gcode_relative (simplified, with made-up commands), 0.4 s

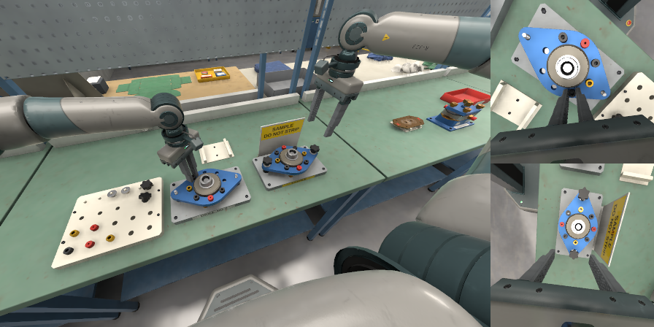R 500 -430 194, 0 0 -100, 100 0 0, 84. L 538 35 56, 0 0 -100, -71 71 0, 17. Base. Camera 130 -28 527, 63 -22 -74, -33 -95 0

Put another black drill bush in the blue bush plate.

T2 G91 G1 X0.0 Y-0.3 Z-0.8 A0.0 B0.0 C0.0 S0.2
